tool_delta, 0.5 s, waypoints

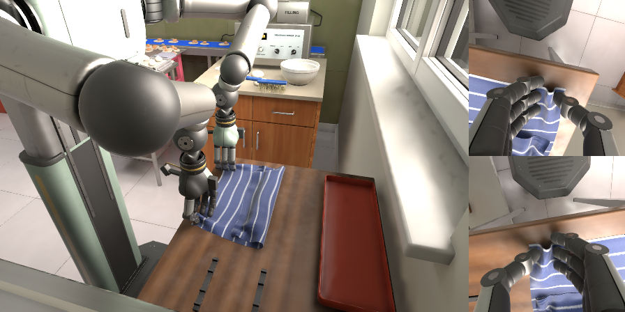R -102 539 543, 0 100 0, 37 1 93, 17, tips 0 -19 145, 23 14 147, 0 16 146, -23 16 146. L -33 539 766, 0 100 1, 15 -1 99, 15, tips 0 18 145, 23 -13 147, 0 -15 146, -23 -15 146. Base. Camera 557, -1 55 83, 100 2 0

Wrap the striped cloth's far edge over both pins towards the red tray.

R500506503500500500487t500507501i500491500m500493501r500492501 L500493503500500500486t500493500i500510499m500508500r500509500 B500500500
